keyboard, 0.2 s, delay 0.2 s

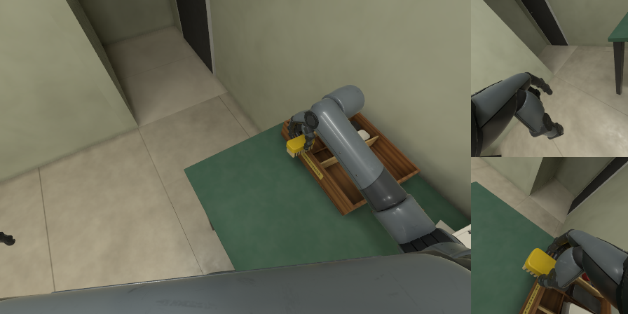R 212 593 430, 10 98 -19, -44 22 87, 41, tips 17 16 124, 26 74 125, 6 74 124, -13 42 57. L -524 536 62, -1 100 0, 17 0 -98, 46, tips 16 -4 123, 27 -88 125, 6 -44 75, -13 -40 66. Base. Head -6 58. Camera 744, 0 85 53, 100 0 0

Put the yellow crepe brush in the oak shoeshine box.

R> d33 f3 w8 k2 l1 x15 L> x1
